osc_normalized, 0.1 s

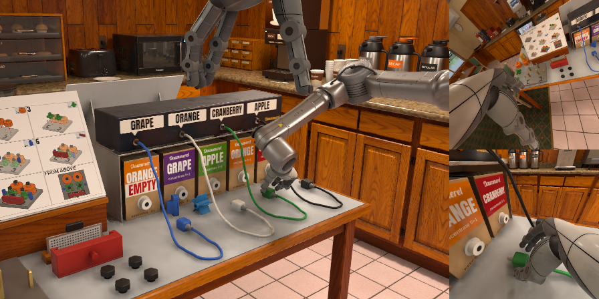R 651 -377 38, 52 -25 -82, -44 -90 -1, 43, tips 14 21 134, 25 80 135, 7 80 136, -10 43 71. L 431 492 508, 0 0 -100, -100 0 0, 104, tips 9 10 133, 25 -112 135, 7 -113 135, -11 -113 131. Base. Camera 260 997 580, 36 -89 -28, -93 -38 2

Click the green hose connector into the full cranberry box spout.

[0.004, -0.002, -0.032, 0.000, 0.000, 0.000, 0.37, 0.000, 0.000, 0.000, 0.000, 0.000, 0.000, 0.000, 0.000, 0.000, 0.000, 0.000, 0.000, 0.000, 0.000, 0.000, 0.000, 0.000, 0.000, -1.00, 0.000, 0.000, 0.000, 0.000, 0.000, 0.000, 0.000, 0.000, 0.000, 0.000, 0.000, 0.000, 0.000, 0.000, 0.000]
